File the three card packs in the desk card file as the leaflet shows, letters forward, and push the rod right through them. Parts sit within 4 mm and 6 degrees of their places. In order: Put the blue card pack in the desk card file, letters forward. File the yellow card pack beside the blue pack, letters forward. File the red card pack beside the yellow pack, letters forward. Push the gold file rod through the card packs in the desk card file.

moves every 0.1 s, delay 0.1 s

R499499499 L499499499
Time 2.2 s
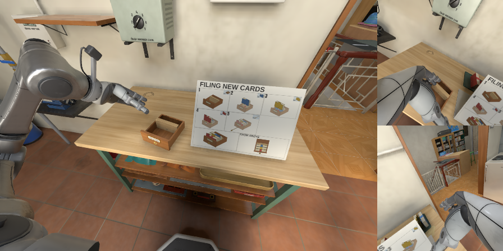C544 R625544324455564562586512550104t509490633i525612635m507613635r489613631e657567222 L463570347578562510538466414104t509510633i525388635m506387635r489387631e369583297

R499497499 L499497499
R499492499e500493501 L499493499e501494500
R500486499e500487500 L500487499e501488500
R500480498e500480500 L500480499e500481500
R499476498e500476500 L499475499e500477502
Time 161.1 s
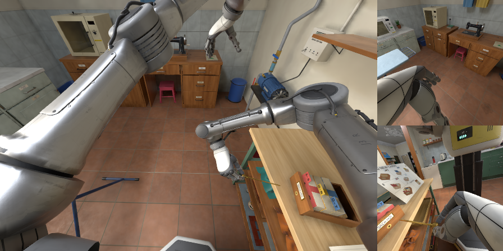C544 R557637315571567480474499403004t516534634i518559635m507549568r489547560e588555321 L541545412543587525582474449104t509510633i525388635m506387635r489387631e478519331

Rt504516495
Rt504515496i502484494
Rt504515496
Rt504515496
Rt504516496
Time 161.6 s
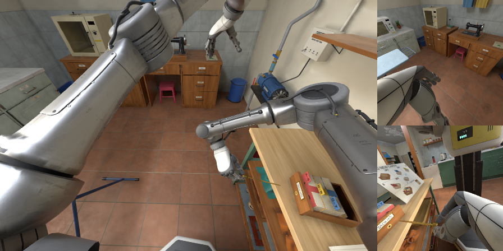C544 R557637315571568480474499403004t516534634i517559636m507549568r489547560e587555321 L541544412543587525582474449104t509510633i525388635m506387635r489387631e477519331

R501500499t504516496
R505504499500500499500t504516495
R511509499
R516514499500501498500
R520517499499501498500
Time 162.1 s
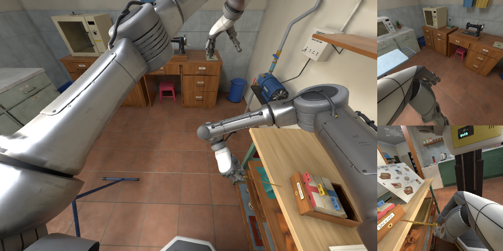C544 R560640315572567480474499403004t516534634i517559636m507549568r489547560e589557321 L541544412543587525582474449104t509510633i525388635m506387635r489387631e477519331

R521517499499501498500
R519514499
R517510497t504519494i503481492
R514506496t504517495i503482493e507503497
R512503496t504516495i503484493e505501498
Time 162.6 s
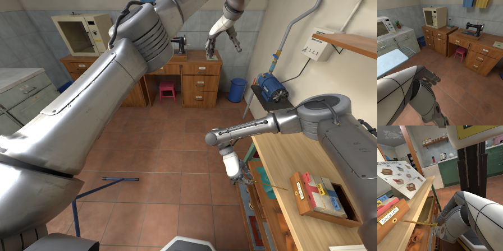C544 R570648314573565478472499404004t516534634i517559636m507549568r489547560e594562318 L541544412543587525582474449104t509510633i525388635m506387635r489387631e477519331

R509502497t504516495e503501499
R504501497500500499500t504516495
hold
hold
hold
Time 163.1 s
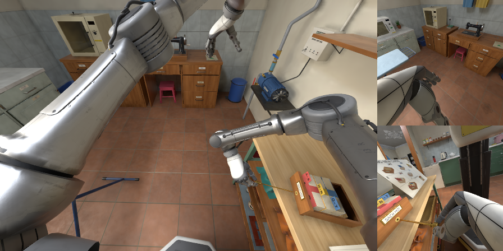C544 R573649314573564478472499404004t516534634i518559635m507549568r489547560e596561318 L541544412543587525582474449104t509510633i525388635m506387635r489387631e477519331

hold
R501499498
R504500497
R506500497
R506499497
R506499497
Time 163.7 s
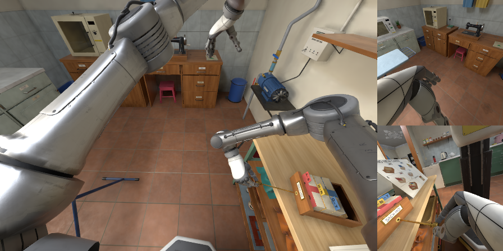C544 R575649313573564478473499404004t516534634i518559635m507549568r489547560e597561317 L541544412543587525582474449104t509510633i525388635m506387635r489387631e477519331

R506499497
R504499498
hold
hold
hold
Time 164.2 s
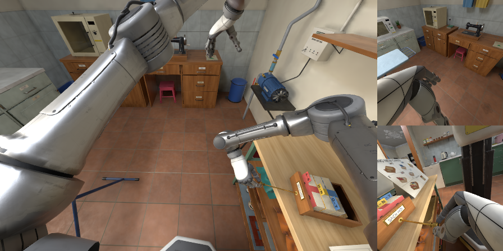C544 R577649312573564478472499404004t516534634i518559635m507549568r489547560e599561317 L541544412543587525582474449104t509510633i525388635m506387635r489387631e477519331

hold
R502498498
R505498496500499501500
R507498494501498501500
R509497492501498501500
R513497492
R517498493500499500500
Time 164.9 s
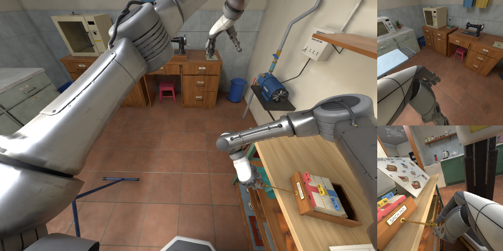C544 R581648310573566481475500403004t516534634i518559635m507549568r489547560e604559315 L541544412543587525582474449104t509510633i525388635m506387635r489387631e477519331

R520499493
R521499493e513496493
R522499493e513494493
R522498493
R522498493
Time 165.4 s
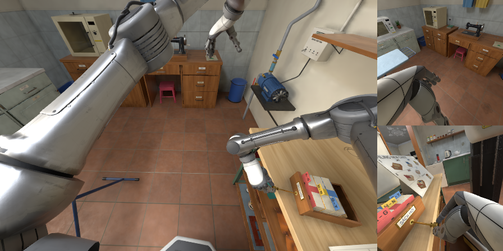C544 R592648307573566481475499403004t516534634i518559635m507549568r489547560e612556310 L541544412543587525582474449104t509510633i525388635m506387635r489387631e477519331

R522498493
R521499493
R519499494
R515499495
R511499495
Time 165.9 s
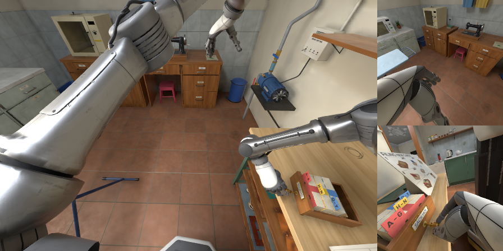C544 R603648304573566481475499403004t516534634i518559635m507549568r489547560e619554305 L541544412543587525582474449104t509510633i525388635m506387635r489387631e477519331

R507499497
R505498498
hold
hold
R500499499t503519494i504481492
